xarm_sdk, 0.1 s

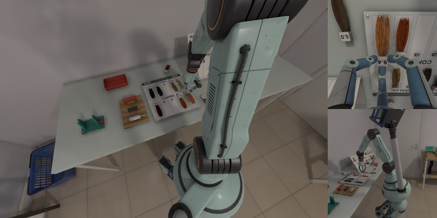R 276 -253 63, -6 3 -100, 77 63 -3, 20, tips 0 -20 146, 18 10 146, -12 7 143. Base. Camera 27 165 598, 39 -34 -86, -66 -75 0
arm.set_servo_cartesian([276.2, -253.5, 62.6, -178.2, -3.5, 129.3])
arm.set_gripper_position(122)
arm.move_thumb(0.0, -20.4, 145.6)
arm.move_index(17.9, 10.4, 145.6)
arm.move_middle(-11.6, 6.6, 143.3)
base.move(0.0, 0.0, 0.0)

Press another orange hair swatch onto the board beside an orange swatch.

arm.set_servo_cartesian([275.0, -253.5, 48.2, -177.7, -4.1, 129.5])
arm.set_gripper_position(34)
arm.move_thumb(0.0, -5.9, 138.6)
arm.move_index(3.4, -5.1, 135.6)
arm.move_middle(-3.7, 2.1, 139.3)
base.move(0.0, -0.2, 0.0)
